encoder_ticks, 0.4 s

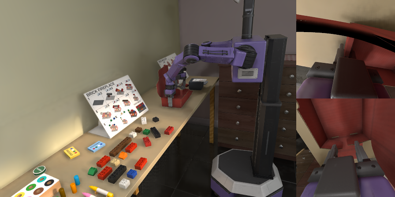R joints 86 34 81 94 -66 -94 4, 513 -117 79, 1 0 -100, 99 -10 1, 56. L joints 104 17 45 83 -52 -64 65, 538 117 23, 1 4 -100, -10 -99 -4, 15. Torso joints 738. Base. Camera 166 1484 624, 35 -87 -36, -94 -33 -10
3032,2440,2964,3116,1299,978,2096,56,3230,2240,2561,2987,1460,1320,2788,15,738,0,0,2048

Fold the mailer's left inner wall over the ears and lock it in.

3023,2433,2961,3103,1296,982,2089,57,3225,2261,2568,2988,1463,1333,2761,8,738,0,0,2048
